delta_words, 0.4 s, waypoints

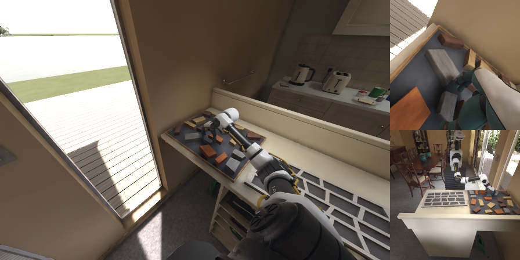R 95 528 612, 0 100 -1, -67 1 74, 67, tips 15 6 124, 24 88 126, 6 88 125, -10 40 66, -22 39 60. Base. Head -38 36. Camera 1463, 1 61 79, 100 -2 0

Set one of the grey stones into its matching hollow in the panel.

R down 21 near 1 cw 1t500499500i500500500m500500500r500500501l500500500 B500500500 E501500
